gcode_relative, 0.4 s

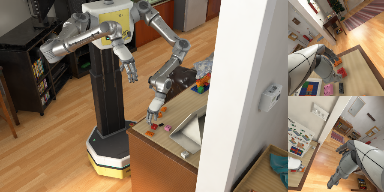R 660 -202 456, 0 0 -100, 100 0 0, 104, tips 9 -10 133, 25 112 135, 7 113 135, -11 113 131. L 645 -46 76, 0 0 -100, -47 88 0, 47, tips 13 -19 134, 26 -82 135, 7 -83 135, -11 -43 71. Base. Camera 1774 -792 1187, -70 43 -57, 53 85 -2

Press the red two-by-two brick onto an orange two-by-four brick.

T2 G91 G1 X-0.1 Y2.5 Z-1.5
